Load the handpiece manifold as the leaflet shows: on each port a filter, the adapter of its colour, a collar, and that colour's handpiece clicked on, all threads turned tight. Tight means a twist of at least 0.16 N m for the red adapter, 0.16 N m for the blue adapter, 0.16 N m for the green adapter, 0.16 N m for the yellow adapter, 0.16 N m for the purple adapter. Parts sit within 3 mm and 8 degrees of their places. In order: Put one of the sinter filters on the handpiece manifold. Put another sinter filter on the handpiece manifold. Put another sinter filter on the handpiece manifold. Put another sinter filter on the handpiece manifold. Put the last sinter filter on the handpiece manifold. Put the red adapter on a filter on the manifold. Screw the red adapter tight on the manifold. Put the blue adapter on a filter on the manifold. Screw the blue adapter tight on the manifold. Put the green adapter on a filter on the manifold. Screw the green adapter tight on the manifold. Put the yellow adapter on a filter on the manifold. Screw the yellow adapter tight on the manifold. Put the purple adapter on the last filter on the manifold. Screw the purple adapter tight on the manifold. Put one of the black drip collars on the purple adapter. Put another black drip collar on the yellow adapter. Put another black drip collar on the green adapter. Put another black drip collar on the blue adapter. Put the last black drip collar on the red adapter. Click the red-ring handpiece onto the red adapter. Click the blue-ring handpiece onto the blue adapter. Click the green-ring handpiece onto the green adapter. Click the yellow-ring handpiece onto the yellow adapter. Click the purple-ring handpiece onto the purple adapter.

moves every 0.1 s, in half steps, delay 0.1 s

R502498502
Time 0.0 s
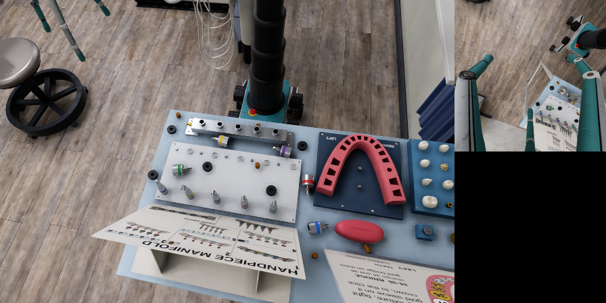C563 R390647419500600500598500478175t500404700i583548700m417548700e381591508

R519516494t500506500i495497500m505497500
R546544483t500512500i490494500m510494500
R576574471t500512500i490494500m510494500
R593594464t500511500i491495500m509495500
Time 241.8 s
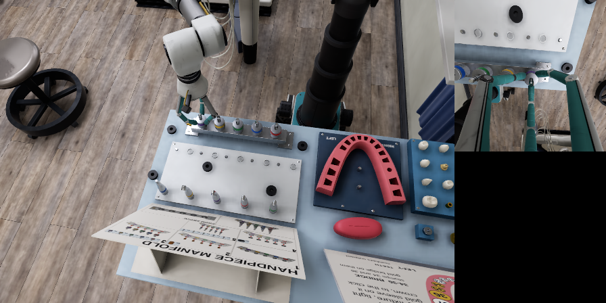C563 R467705382500600500420500560024t500483698i519508699m485511699e459646473

Rt501523491i462488484m529475484
Rt500511496i481495494m513487494
R502498502500500500500t500499500i500500501m500500501
Ri501501500m499500500
Rt500499500i501501500m498501500
Rt500499500i501502500
Rt500498500i501502500m498501500
R502490502
R502476502i499500500m499500500
R500458500t500497500i500501500m497500500
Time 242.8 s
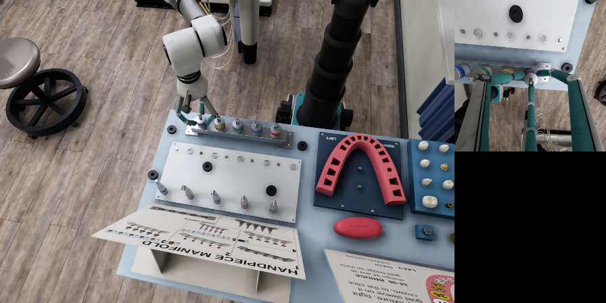C563 R467705382500600500420500560032t500479699i522511699m482514699e459646473

R500440500t500497501e473458497
R476434501500498500500t500497501i501502500m497500500e460434502
R440438504500490500500e455420509
R407468504500484500500t500499500i500501500m499499500e457414519
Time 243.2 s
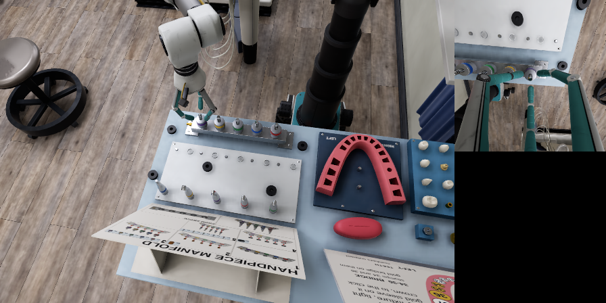C563 R466696382500600500420500560036t500476699i522512700m479513699e455640472

R391506503500482500500e469434518
R399550503500484500500
R417584504500486500500
R446596504
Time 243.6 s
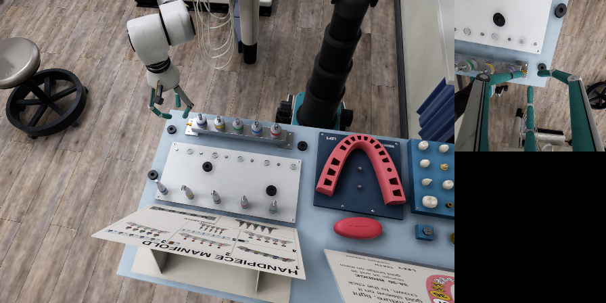C563 R448696382500600500414500552038t500475699i522513700m478513699e449629474

R470588502498494502500
R488560502
R498530502
hold
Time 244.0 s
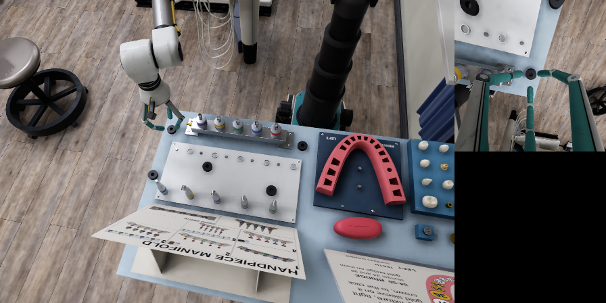C563 R440710383501600500412501548038t500475699i522513700m478513699e451634474

hold
hold
hold
hold
R502508500
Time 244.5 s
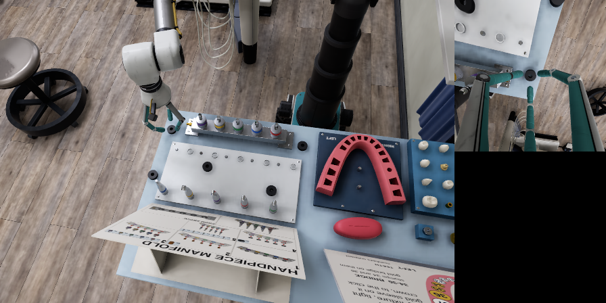C563 R440713383500600500412500547038t500475699i522513700m478513699e452634474

R502518500
R504526499
R504524501
R504516501
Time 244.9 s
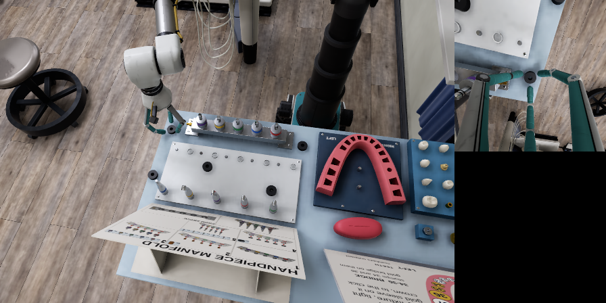C563 R440716382500600500412500547038t500475699i522513700m478513699e452636474

hold
hold
hold
Rt500505500i496498500m504498500
hold
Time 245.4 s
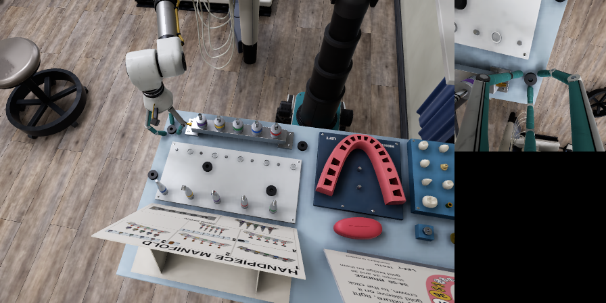C563 R440718382500600500412500548037t500475699i522513699m478513699e453637474

Rt500505500i496498500m504498500
Rt500505500i496498500m504498500
Rt500505500i496498500m504498500
Rt500500501i500499500m500500501
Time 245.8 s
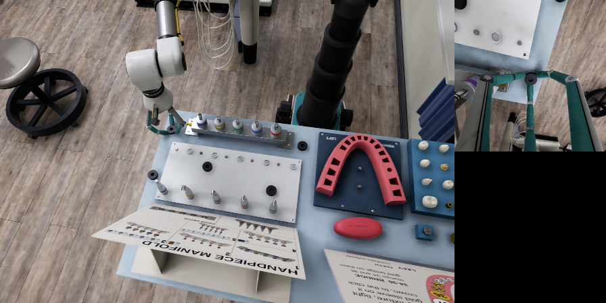C563 R440718382500600500412500547026t500481700i517510700m483510700e453637474

Rt500503499i494496498m505497498
Rt500508497i489493496m510494496
Ri489494496
R502498502
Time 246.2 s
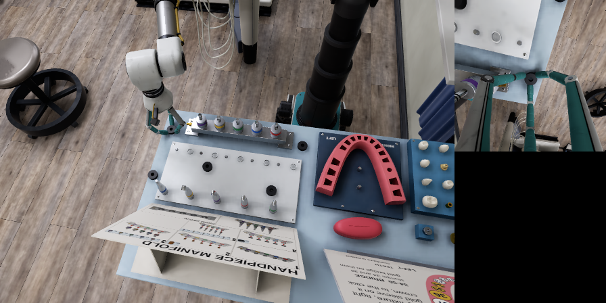C563 R440718382500600500412500547024t500483699i517510699m484509699e453637474

Ri489494496
hold
Rm510495497
hold
R502490502
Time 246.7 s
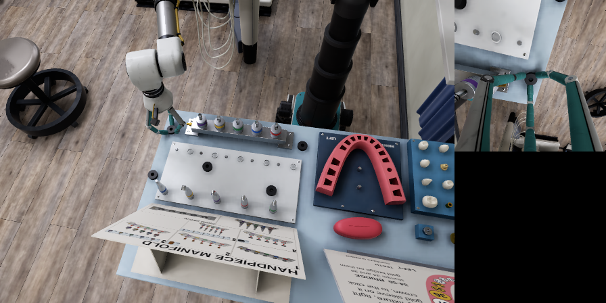C563 R440718382500600500412500547023t500483699i516510699m484509699e453637474

R502478502
R502456502
R506432501
R524408499500498500500
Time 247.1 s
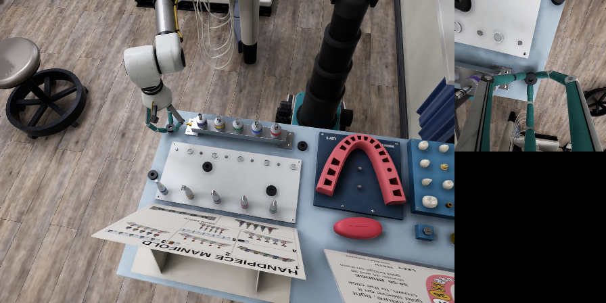C563 R440714383500600500412500547023t500483699i516510699m484509699e452636474

R549386501502494500500
R584388500500490500500
R618412499500488500500
R624452500500488500500
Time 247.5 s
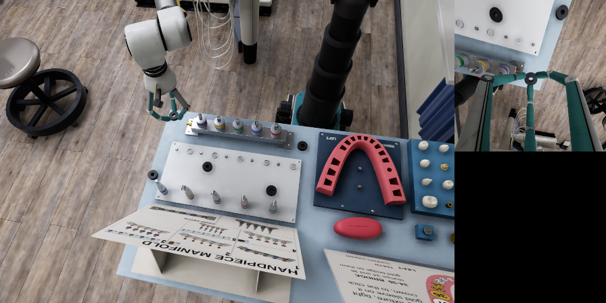C563 R449696382499600500410500544023t500483699i516510699m484509699e449630474

R604492500502490498500
R567512499502492498500
Ri490493497m510496497
R513504502
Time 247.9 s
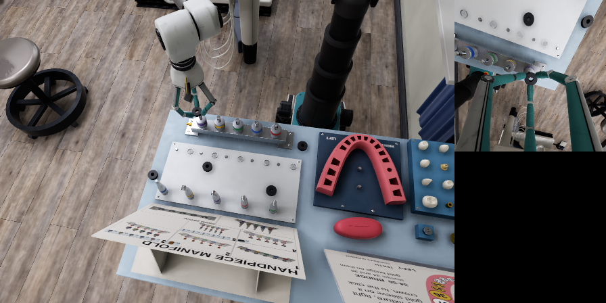C563 R465693382500600500408500539023t500483699i516510699m484509699e451633472

hold
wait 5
Ri489494496
R502498500
hold
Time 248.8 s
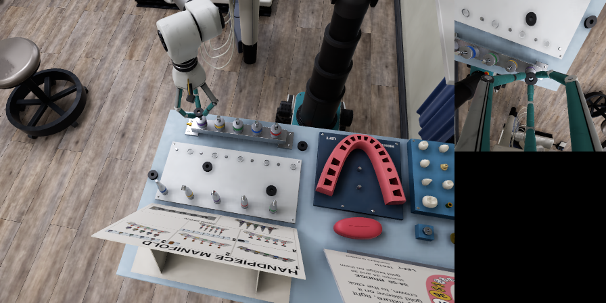C563 R467694382500600500408500538024t500483699i517510699m484510699e451634472

hold
R502498502
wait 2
R505500503
R505504503
R505516503
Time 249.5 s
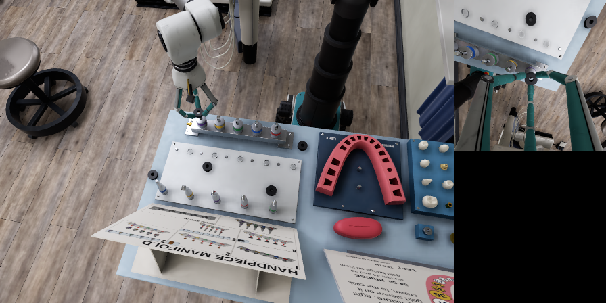C563 R467694382500600500408500538024t500483699i517510699m484510699e451634472

R504526501
R502534502
R502534502
R502524502
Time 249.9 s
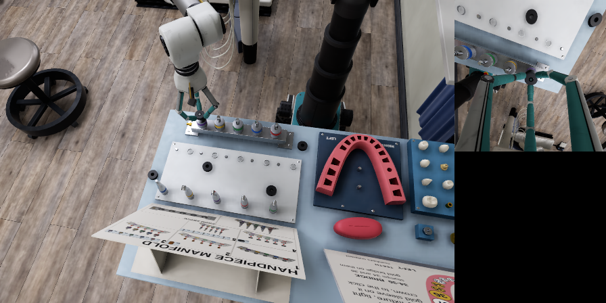C563 R467699382500600500408500538024t500483699i517510699m484510699e452635472

hold
Ri489495496
hold
hold
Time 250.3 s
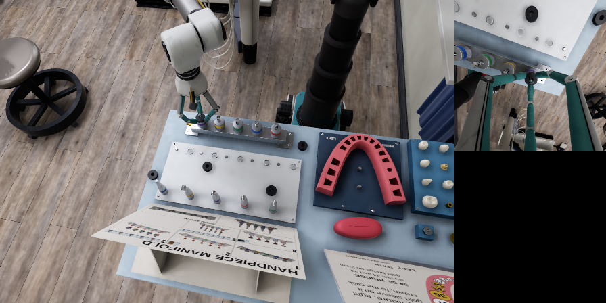C563 R467702382500600500408500538023t500483699i517510699m484510699e453637473

Rt500503499i494497498m505498498
R502496502498498500500t500499500i500499500m501500500
Ri501500500m499500500
Rt500498500i501501500m499501500
R502486502500502500500t500498500i502501500m498501500
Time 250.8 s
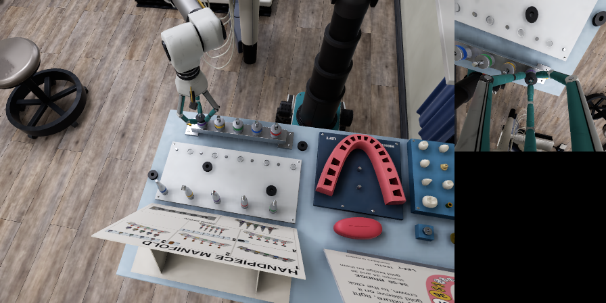C563 R467702382500600499407500537026t500482699i518510699m483510699e452636473

R502470500t500500499i499500500m500500499
R492450489500494500500t500495500i503502500m497502500
R479440476500482500500i503501500
R449448447500460502500
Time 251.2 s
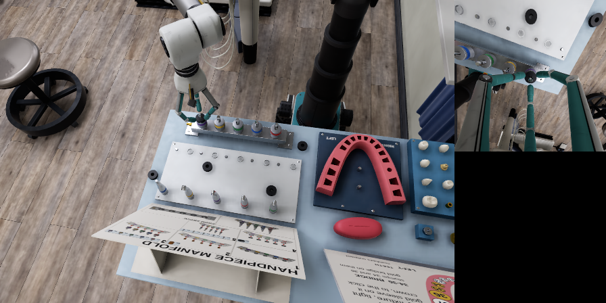C563 R467699382500600499408500538028t500481699i518511699m482511699e452635472

R423464419500442502500m498500500
R403482401500428500500
R398496395500424500500t500499500
R399518397500422502500
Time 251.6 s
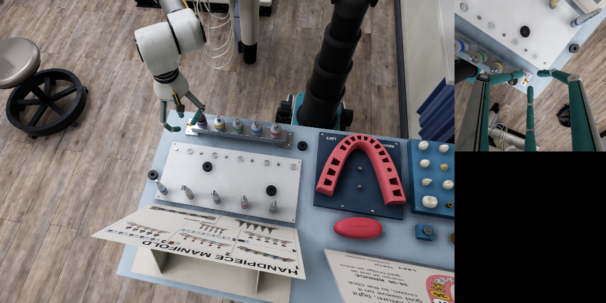C563 R454691369500600500400500508036t500476699i522512699m478512699e452634460

R404540403498426502500
R411568411498432502500
R424586423498442502500
R445590446499456504500
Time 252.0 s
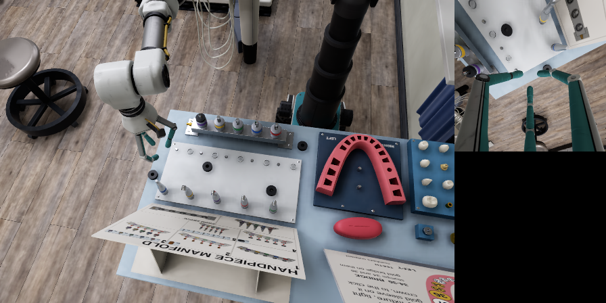C563 R438696353501600501405502468037t500475699i522512699m478512699e456634441

R467580468497472505500
R485552487
hold
hold
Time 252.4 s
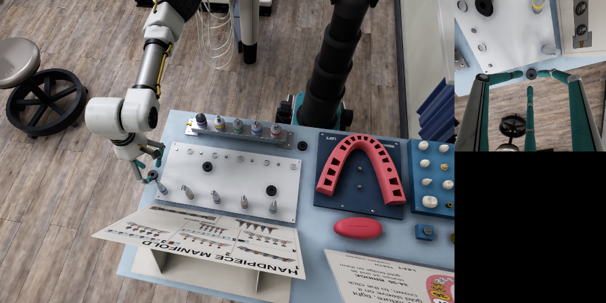C563 R429712343501600500417501445037t500475699i522512699m478512699e461635430

hold
hold
hold
hold
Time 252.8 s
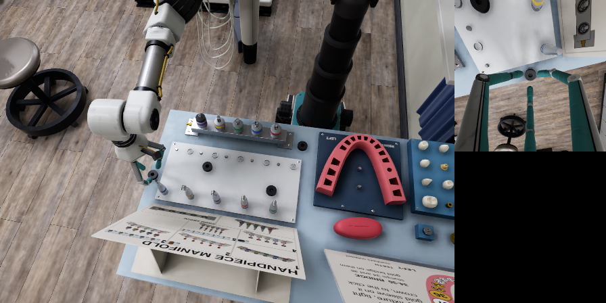C563 R428713343500600500417500444037t500475699i522512699m478512699e462636430

hold
hold
R505496503
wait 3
R504508501
R504520501
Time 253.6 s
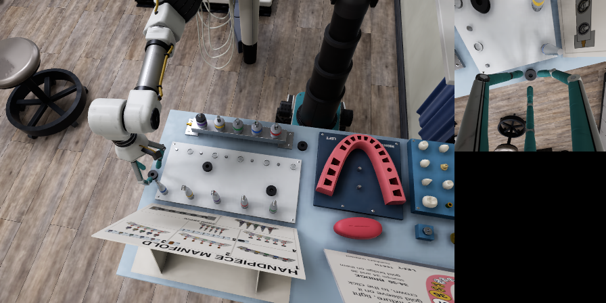C563 R428713343500600500417500445037t500475699i522512699m478512699e461636430

R504528501
R502526502
R503516504
hold
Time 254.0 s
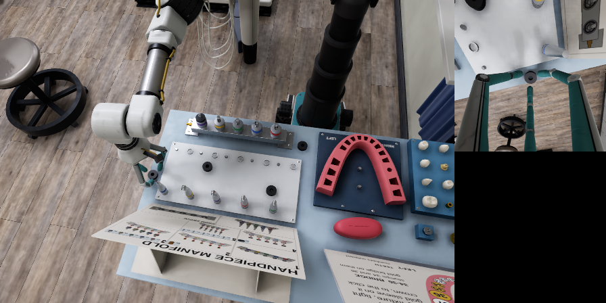C563 R428717343500600500417500445037t500475699i522512699m478512699e463637430

hold
hold
Rt500502500i498499500m502499500
Rt500504500i496498500m504498500
hold
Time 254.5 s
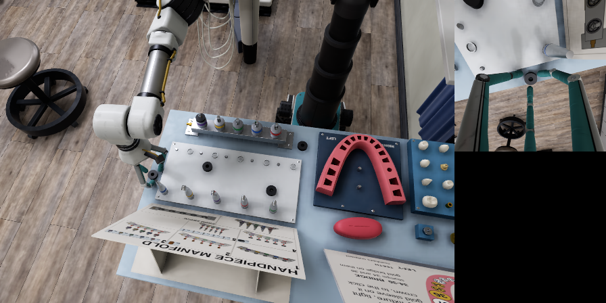C563 R429718343500600499417500444037t500475699i522512699m478512699e463638430

Rt500504500i496498500m504498500
Rt500504500i496498500m504498500
Rt500504500i496498500
Rt500501500i499499500m501500500
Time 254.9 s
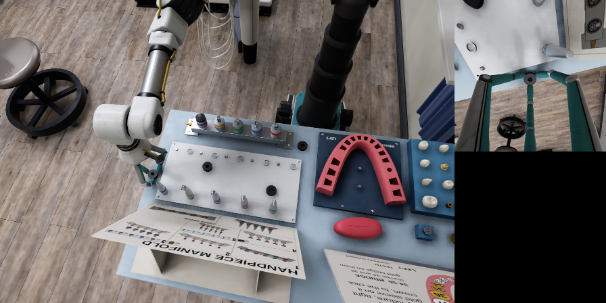C563 R429718343500600499417500445027t500480699i518510699m483510699e463638430

Rt500504499i493496498m506496498
Rt500507497i489494496m511494496
hold
hold
R504496501i491495497
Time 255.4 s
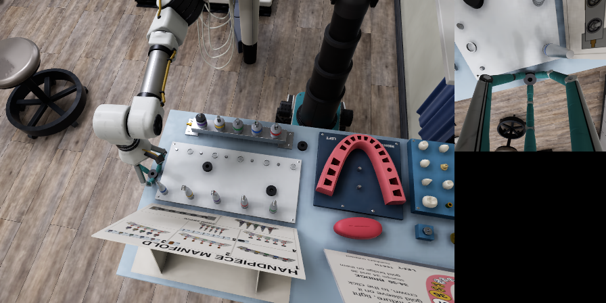C563 R428718343500600500417500445024t500482698i516509699m484509699e463638430

hold
Rt500506499
R502494502
R502484502
R502468502
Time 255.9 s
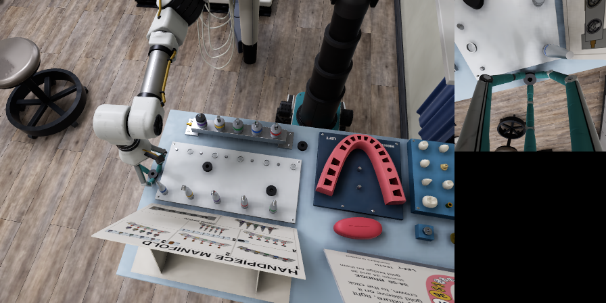C563 R429718343500600500417500444024t500481699i516509699m484509699e463638430

R502444502
R505420503e480470502
R512390510502500500500
R526374519
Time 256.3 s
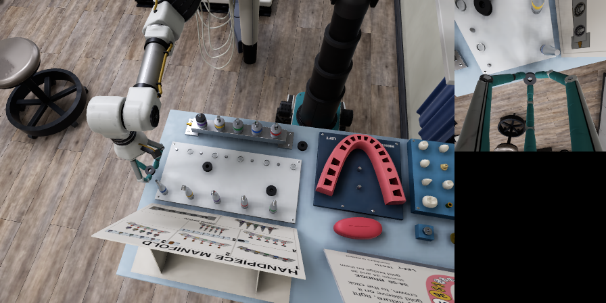C563 R429708343500600500417500445024t500481699i516509699m484509699e461635431

R561392541
R596426565
R620462585
R630482593500500498500e472500597
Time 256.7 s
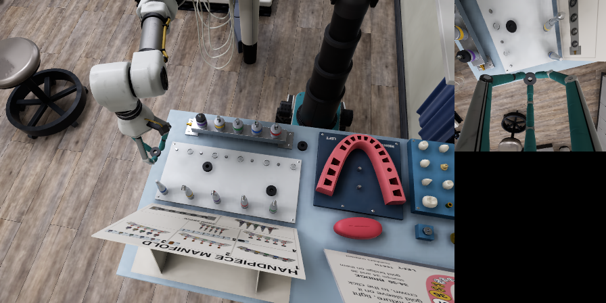C563 R437692349499600500417499444024t500481699i516509699m484509699e455631439

R634494594
R636496594
R636496592
R631500587
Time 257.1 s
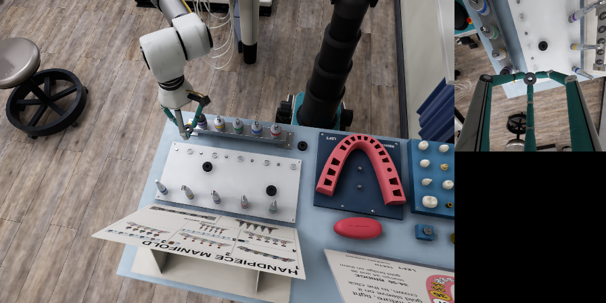C563 R460690365499600499417498444024t500481699i516509699m484509699e451631456

R605516569m509494497
R575530549
R540528527
hold
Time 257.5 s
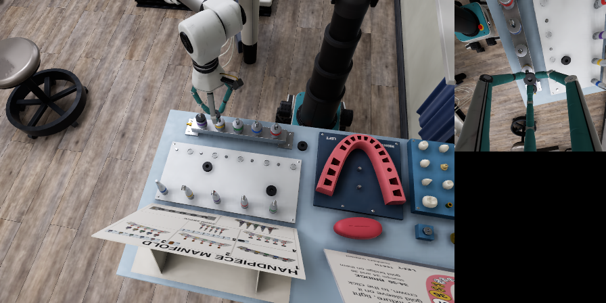C563 R480693379499600499417499444024t500481699i516509699m484509699e450631464

hold
hold
R502498502
hold
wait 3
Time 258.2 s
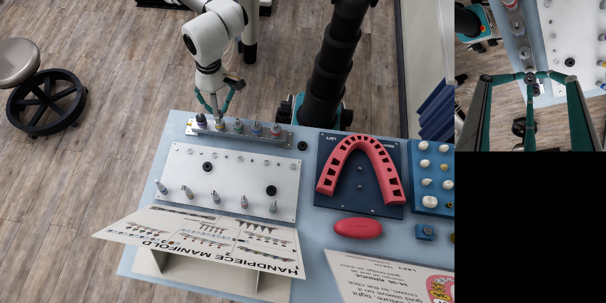C563 R481694379500600500417500444024t500481699i516509699m484509699e450632465

hold
R502498500
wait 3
R502500502
R502504502
R502516502
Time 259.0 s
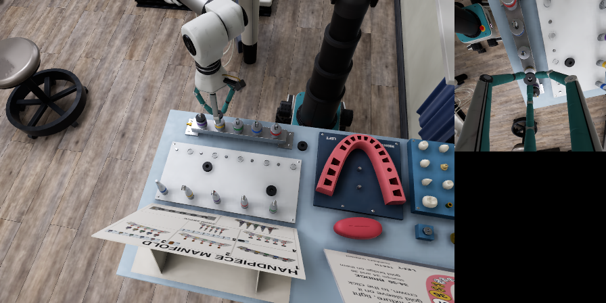C563 R481694379500600500417500444024t500481699i516509699m484509699e450632465

R504528501
R504534501
R504534501
R502524502
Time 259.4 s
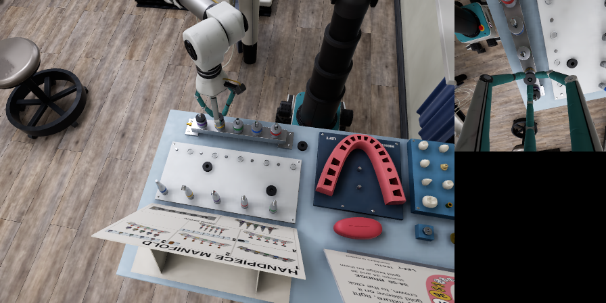C563 R481699379500600500417500444024t500481699i516509699m484509699e451633466

hold
hold
hold
hold
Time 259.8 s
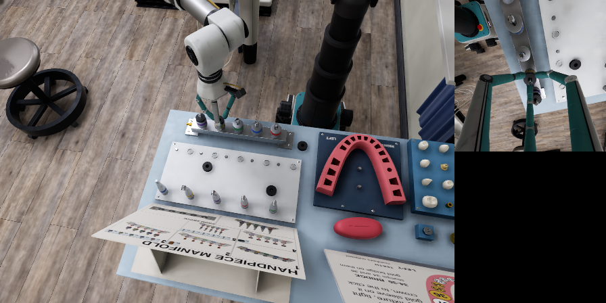C563 R481702379500600500417500444024t500481699i516509699m484509699e452635466

R502496502498498500500t500503499i495498499m505497499
Rt500501500i500500501m500500501
Rt500499500i501500500m499500500
R502496500t500498500i501500499m499501499
R502486500t500497500i502501499m498501499
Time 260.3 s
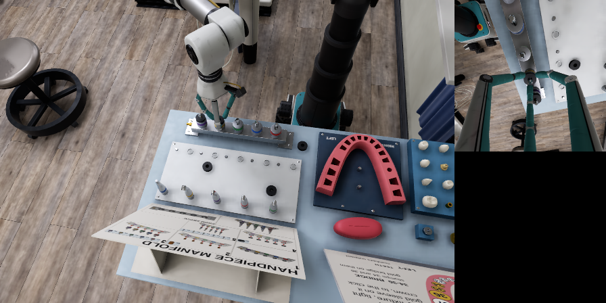C563 R481702379500600499417500444026t500481699i517510700m483509700e451634467

R502472500t500501500i499500500m501500500
R501450496t500497500i503502500m497502500
R497436484t500497500i503502500
R486438448502502500500t500496500i504502500m497502500
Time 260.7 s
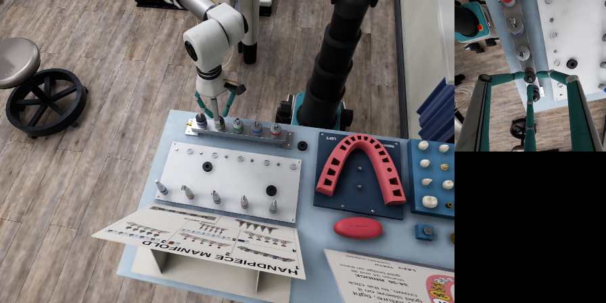C563 R481699379500600499417499444028t500479699i518510699m482510699e451633466

R476454409e512504414
R467490384e521508396
R464524379e530516401
R470564396500500502500m499501500e537528417
